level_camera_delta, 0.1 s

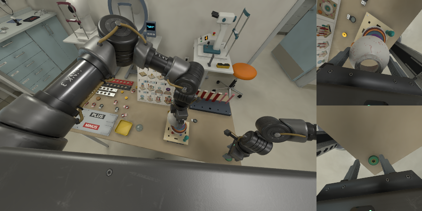R 397 653 108, -1 100 0, 65 1 76, 57. L 102 523 263, 0 100 0, 7 0 -100, 103. Base. Camera 1580, 0 84 55, 100 0 0

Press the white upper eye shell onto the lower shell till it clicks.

R532524481500500500500 L523525490500500499488 B500500500
